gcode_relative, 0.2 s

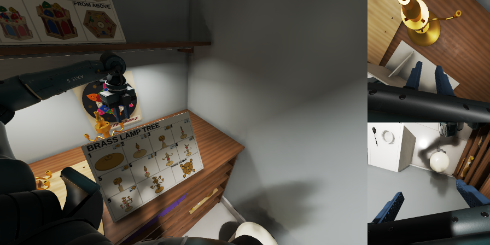R 349 -400 416, -1 0 -100, 0 100 0, 110. L 395 451 276, -3 14 -99, 99 -14 -5, 28. Base. Head 25 35. Camera 109 37 555, 74 35 -57, 42 -91 0

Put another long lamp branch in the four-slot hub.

T2 G91 G1 X-0.3 Y-0.2 Z0.5
M100 (base) 0.0 0.0 0.1
